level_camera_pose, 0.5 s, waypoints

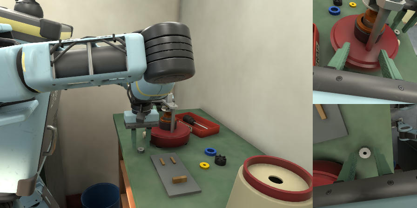R -42 370 695, 0 100 0, -97 0 -26, 36. L 47 333 872, 16 45 -88, -98 0 -18, 59. Base. Camera 399, 1 30 95, 100 -3 0
R490592424500600500403500474036 L512583468516545412402500482059 B500500500

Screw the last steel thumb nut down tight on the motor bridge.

R490596424 L511585468516547413402501482059
